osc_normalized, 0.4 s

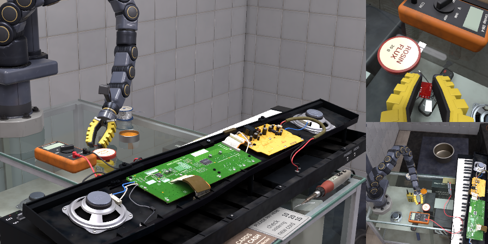R 284 50 17, 29 -75 -59, -93 -36 1, 13. Camera 1389 -969 557, -60 74 -31, 78 63 2

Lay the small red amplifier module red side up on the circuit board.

[0.000, 0.001, 0.038, 0.000, 0.000, 0.000, 0.76]
